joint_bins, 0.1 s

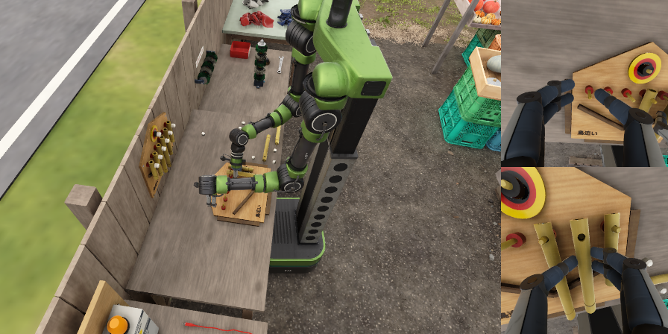R joints -34 -9 98 24 -68 129, 351 -6 861, -3 -14 -99, -17 -97 15, 16, tips 0 -17 144, 12 16 146, -12 16 146. L joints 6 1 94 40 -104 81, 460 194 912, 0 0 -100, -16 -99 0, 29, tips 0 24 145, 12 -23 147, -12 -23 146. Torso joints 773. Base. Camera 346 1009 2225, -4 -61 -79, -100 1 4

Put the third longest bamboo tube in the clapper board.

128 129 124 129 131 127 3 128 126 129 128 129 128 128 129 128 128 128 128 128 128 128 60 128 128 128 128 128 128 128 128 128 128 128 128 128
